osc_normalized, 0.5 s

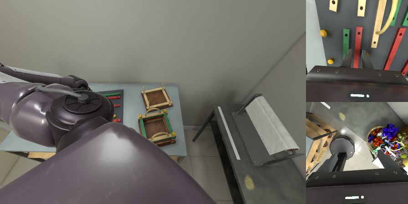R 381 -342 415, 0 0 -100, 0 -100 0, 110. L 90 549 54, 0 0 -100, 53 85 0, 26. Base. Head 50 52. Camera 101 59 695, 39 47 -79, 77 -64 0

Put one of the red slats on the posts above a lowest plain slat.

[0.001, 0.002, 0.000, 0.000, 0.000, 0.000, -1.00, 0.006, -0.003, -0.210, 0.000, 0.000, 0.000, 0.54, 0.000, 0.000, 0.000, 0.000, 0.000]
